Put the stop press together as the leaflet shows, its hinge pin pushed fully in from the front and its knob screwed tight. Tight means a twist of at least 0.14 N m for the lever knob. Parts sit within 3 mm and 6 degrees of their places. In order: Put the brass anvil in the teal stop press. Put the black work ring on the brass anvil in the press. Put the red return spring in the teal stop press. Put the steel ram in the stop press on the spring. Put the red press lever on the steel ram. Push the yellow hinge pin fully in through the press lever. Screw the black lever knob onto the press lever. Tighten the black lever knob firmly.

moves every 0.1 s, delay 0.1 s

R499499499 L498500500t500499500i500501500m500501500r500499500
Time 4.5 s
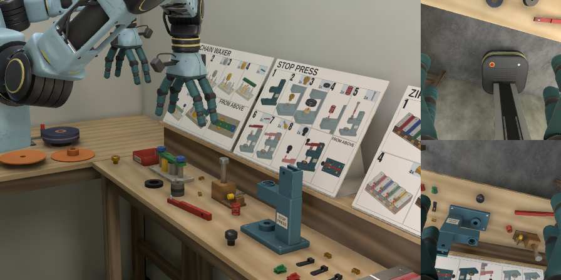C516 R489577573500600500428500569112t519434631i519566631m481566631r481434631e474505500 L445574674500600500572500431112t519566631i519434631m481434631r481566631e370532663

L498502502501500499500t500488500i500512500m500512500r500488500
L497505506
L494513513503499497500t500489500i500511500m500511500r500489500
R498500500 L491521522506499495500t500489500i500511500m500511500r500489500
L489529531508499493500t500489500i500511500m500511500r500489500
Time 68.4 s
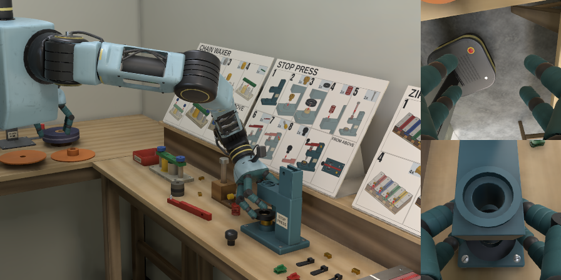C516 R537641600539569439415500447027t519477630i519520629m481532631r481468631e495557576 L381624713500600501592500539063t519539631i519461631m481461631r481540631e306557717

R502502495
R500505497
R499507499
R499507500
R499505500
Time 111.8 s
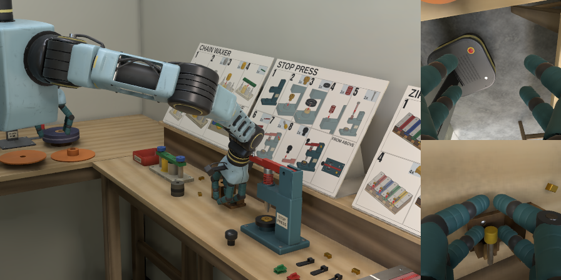C516 R512650643477590537452457576001t518492631i519509631m481515631r481485631e493562565 L381624713500600501592500539063t519539631i519461631m481461631r481540631e306557717

Rt500501499i500498499m500497499r500504499
Rt500504498i500492497m500491498r500510497
R499498499t500503498i500494497m500493498r500508498
R499497499i500495498
R499493498
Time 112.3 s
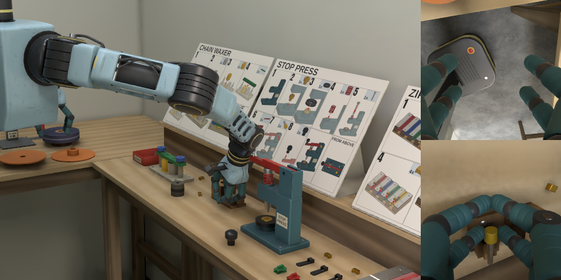C516 R512650643477590537452457576000t518494631i519507631m481514631r481487631e493562565 L381624713500600501592500539063t519539631i519461631m481461631r481540631e306557717

R497489495
R493485485
R488484473
R483485460t500502499i500496498
R478487451
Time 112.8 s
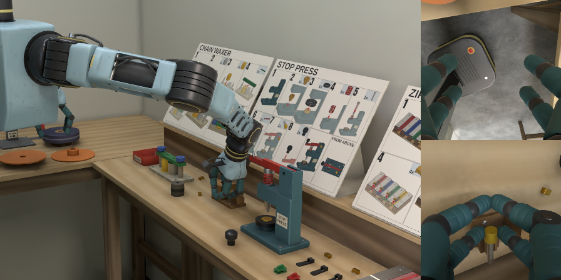C516 R510646638477590537452457577000t518494630i519507631m481514631r481487631e492560559 L381624713500600500592500539063t519539631i519461631m481461631r481540631e306557717

R476489446
R476490447
R480492456
R485494468i500497498
R491497481
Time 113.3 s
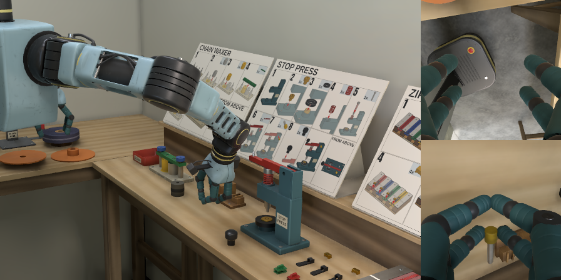C516 R502641618478590537452457576000t518494630i519507631m481514631r481487631e484555540 L381624713500600501592500539063t519539631i519461631m481461631r481540631e306557717

hold
hold
hold
hold
R501496495
R504492489499500499500
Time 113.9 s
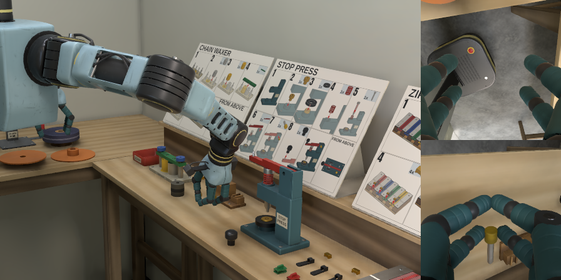C516 R500641615477590537452457576000t518494630i519507630m481514631r481487631e481554536 L382624713500600501592500539063t519539631i519461631m481461631r481540631e306557717

R510485478498499498500
R515478467497499498500
R521471456496499497500
R524467449495499497500e476494477
R526464444494499496500e476496477
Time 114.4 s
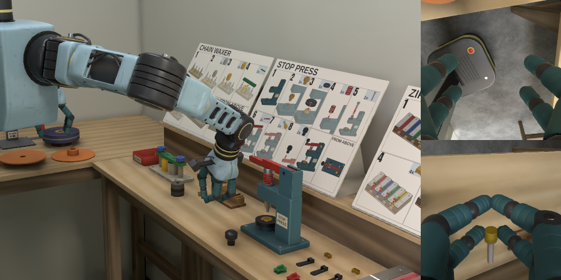C516 R505635606479591534451460577000t518494630i519507630m481514631r481487631e476552530 L381624713500600501592500539063t519539631i519461631m481461631r481540631e306557717

R527462442494499496500e477497480
R528462442494499496500e480497483
R528463443494499496500e483498487
R528466449494499497500e490500493
R527471457495499497500
